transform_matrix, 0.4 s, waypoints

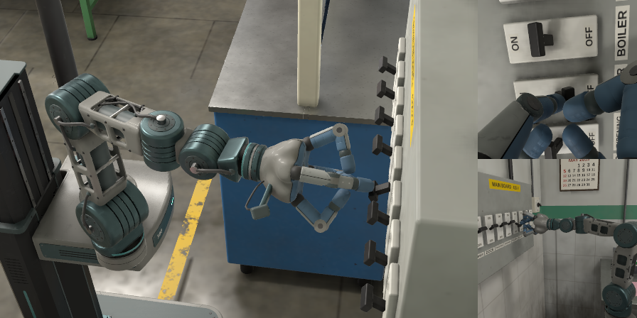R 636 -290 1329, 99 -16 0, 12 76 -64, 2, tips 0 0 157, 21 0 124, 0 21 125, -21 0 124. Camera 633 -1086 2083, -17 73 -66, 98 19 -5
matrix: -0.106 0.122 0.987 0.636 -0.633 0.757 -0.161 -0.290 -0.767 -0.642 -0.003 1.329; gripper: 0.002; thumb: 0.000 0.000 0.157; index: 0.021 0.000 0.124; middle: 0.000 0.021 0.125; ring: -0.021 0.000 0.124

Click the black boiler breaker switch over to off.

matrix: -0.110 0.120 0.987 0.642 -0.633 0.757 -0.162 -0.340 -0.767 -0.642 -0.007 1.375; gripper: 0.001; thumb: 0.000 0.001 0.157; middle: 0.000 0.020 0.125
